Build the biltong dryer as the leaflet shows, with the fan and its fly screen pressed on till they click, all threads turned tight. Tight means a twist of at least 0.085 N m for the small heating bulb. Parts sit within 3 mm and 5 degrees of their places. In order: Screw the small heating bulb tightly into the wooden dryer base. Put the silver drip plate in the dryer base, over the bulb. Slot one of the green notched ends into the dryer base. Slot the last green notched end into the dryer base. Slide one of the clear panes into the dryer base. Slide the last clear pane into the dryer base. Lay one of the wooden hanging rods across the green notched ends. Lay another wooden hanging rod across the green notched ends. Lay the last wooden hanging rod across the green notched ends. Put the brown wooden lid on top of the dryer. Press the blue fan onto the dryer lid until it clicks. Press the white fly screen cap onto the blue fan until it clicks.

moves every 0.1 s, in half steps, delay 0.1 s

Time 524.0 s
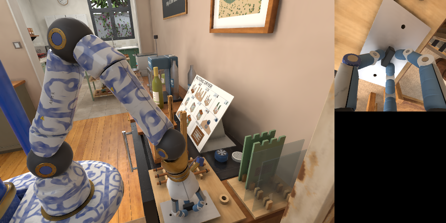C526 R510625338517598504526500403022t500480646i516509646m484510646e448505355

Ri496498500m504498500
Rt500500499i496497500m504497500
Ri498498500m505497500
Rt500499500i500499500
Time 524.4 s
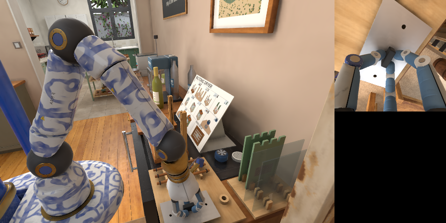C526 R510626337517598504526500403016t500481647i512508647m487508647e449505355

Rm505497499
Rt500502500i497498499m503498499
Rt500508496i489494494m509494494
Rt500514493i483490490m515490490
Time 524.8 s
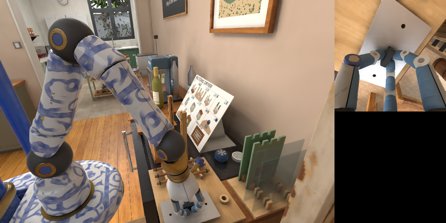C526 R510626337517598504526500403014t500480647i512507647m491506647e449505355

Rt500517491i483489488m517489487
Ri487490491m514489490
R500500500t500517492
R500490500i488489491m513488490
